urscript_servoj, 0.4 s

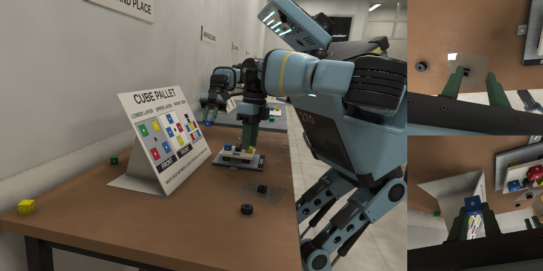R joints 134 64 -105 125 -86 40 -3, 493 -159 130, 33 62 -72, -88 47 0, 24. L joints 135 49 -94 119 99 -91 25, 452 210 133, 2 1 -100, -70 -72 -2, 40. Torso joints 329. Base. Camera 754 980 352, -20 -95 -24, -98 20 5
servoj([2.3469, 1.1108, -1.8262, 2.1783, -1.4975, 0.6937, -0.0448]) # right
rq_move(199) # right
servoj([2.3569, 0.8621, -1.6476, 2.0712, 1.7235, -1.5841, 0.4350]) # left
rq_move(162) # left
set_torso([0.329])
set_base([0.000, 0.000, 0.0000])

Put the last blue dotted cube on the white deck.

servoj([2.3633, 0.8987, -1.8094, 2.3137, -1.8238, 0.7103, 0.4618]) # right
rq_move(255) # right
servoj([2.3596, 0.8626, -1.6462, 2.0717, 1.7249, -1.5857, 0.4352]) # left
set_torso([0.328])
set_base([0.000, 0.000, -0.0001])
